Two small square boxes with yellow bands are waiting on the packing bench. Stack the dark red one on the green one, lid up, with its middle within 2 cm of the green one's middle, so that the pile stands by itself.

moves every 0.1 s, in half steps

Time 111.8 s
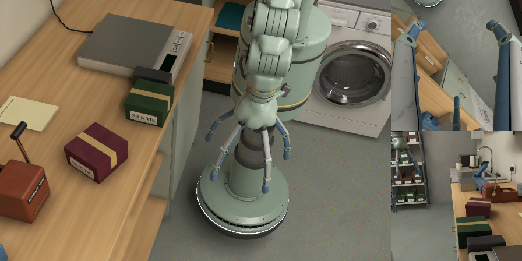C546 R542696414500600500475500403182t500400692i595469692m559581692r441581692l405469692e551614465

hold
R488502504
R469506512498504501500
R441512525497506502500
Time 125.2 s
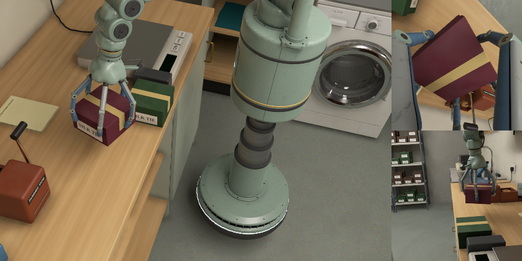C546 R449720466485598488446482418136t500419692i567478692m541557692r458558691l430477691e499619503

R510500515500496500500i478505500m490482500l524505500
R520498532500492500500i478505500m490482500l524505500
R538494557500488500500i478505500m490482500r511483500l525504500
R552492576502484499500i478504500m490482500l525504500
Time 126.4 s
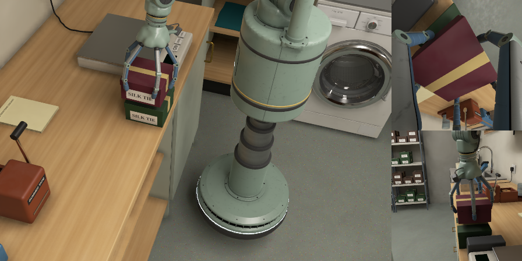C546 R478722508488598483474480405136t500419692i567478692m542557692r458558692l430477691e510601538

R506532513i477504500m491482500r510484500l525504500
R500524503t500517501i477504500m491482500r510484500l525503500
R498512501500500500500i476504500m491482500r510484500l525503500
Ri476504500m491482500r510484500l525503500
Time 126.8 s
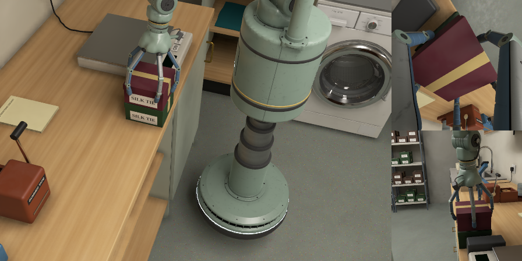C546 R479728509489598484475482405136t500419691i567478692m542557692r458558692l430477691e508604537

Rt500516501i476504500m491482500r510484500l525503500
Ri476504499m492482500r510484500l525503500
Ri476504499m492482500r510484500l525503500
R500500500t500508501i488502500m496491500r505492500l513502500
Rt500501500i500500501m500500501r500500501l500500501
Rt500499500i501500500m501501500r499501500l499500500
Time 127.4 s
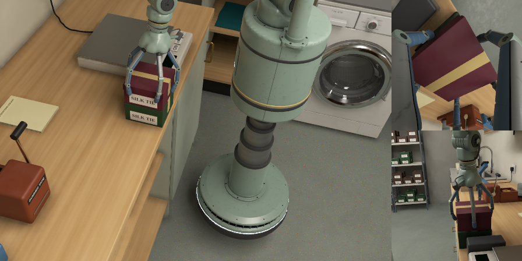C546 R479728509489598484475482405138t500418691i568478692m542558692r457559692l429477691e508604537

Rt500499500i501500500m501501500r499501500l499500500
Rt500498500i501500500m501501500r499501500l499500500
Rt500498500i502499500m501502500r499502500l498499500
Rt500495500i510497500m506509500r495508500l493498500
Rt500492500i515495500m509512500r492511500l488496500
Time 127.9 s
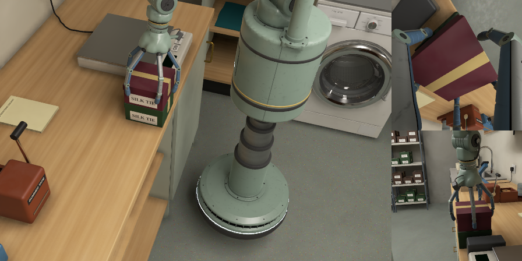C546 R479728509489598484475482405153t500413691i575476692m547565692r453565692l423475692e508604537

Rt500489500i517494500m510514500r490514500l484495500
Rt500492501i517495500m510514500r490513500l485495500
Rt500492500
Rt500496500l496499500
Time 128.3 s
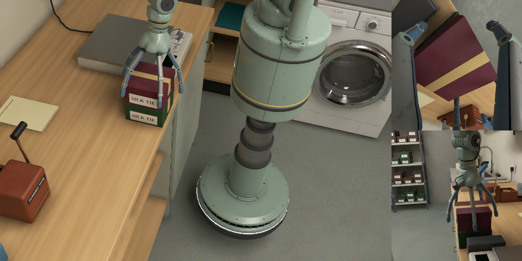C546 R479728509489598484475482405182t500401692i595469692m559581692r441581692l405469692e508604537

hold
hold
hold
hold
R500492500
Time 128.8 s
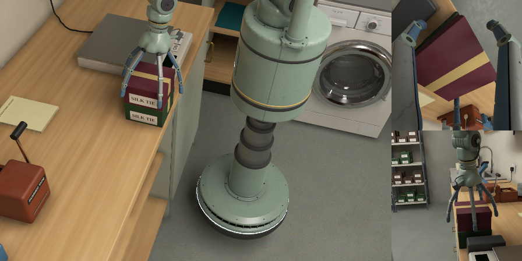C546 R479728509489598484475482405182t500400691i595469692m559581692r441581692l405469691e508604537

R500480500
R500458500
R500436500
R500418500
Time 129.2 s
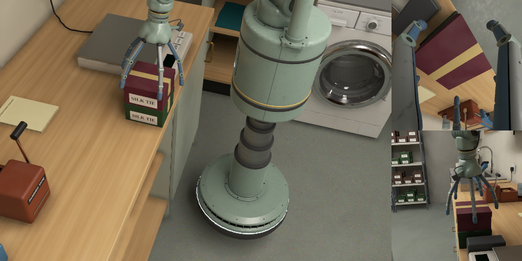C546 R479717509489598484475481405182t500400691i595469692m559581692r441581692l405469691e512598539

R500408500
R499408498
R499412498
R503430500
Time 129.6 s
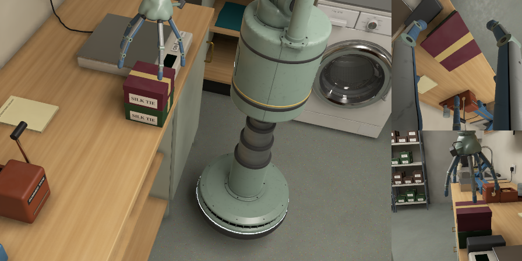C546 R479698509488598484475481405182t500400691i595469692m559581692r441581692l405469691e520587543

R500448500
R499468498
hold
hold
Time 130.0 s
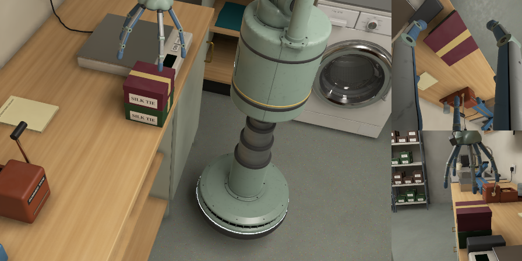C546 R479693509489598484475481405182t500400691i595469692m559581692r441581692l405469691e523583544

hold
R500500500
hold
hold
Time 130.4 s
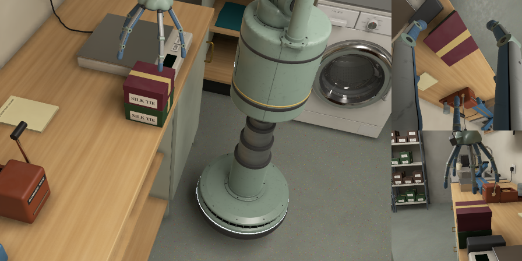C546 R479693509489598484475482405182t500400691i595469692m559581692r441581692l405469691e522583544

hold
hold
hold
hold
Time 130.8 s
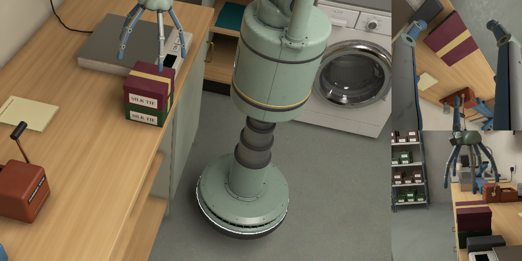C546 R479693509489598484475482405182t500400691i595469692m559581692r441581692l405469691e522583544

hold
hold
hold
hold
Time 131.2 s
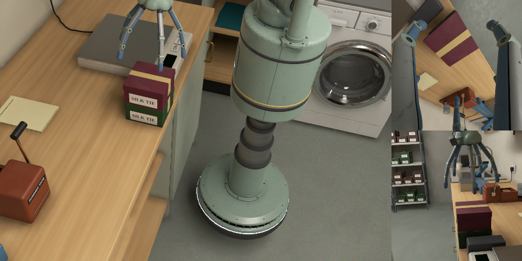C546 R479693509489598484475482405182t500400691i595469692m559581692r441581692l405469691e522583544

hold
hold
hold
hold
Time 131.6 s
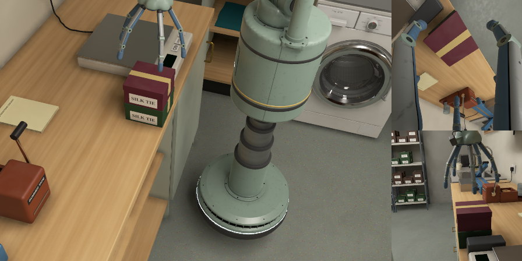C546 R479693509489598484475482405182t500400691i595469692m559581692r441581692l405469691e522583544

done
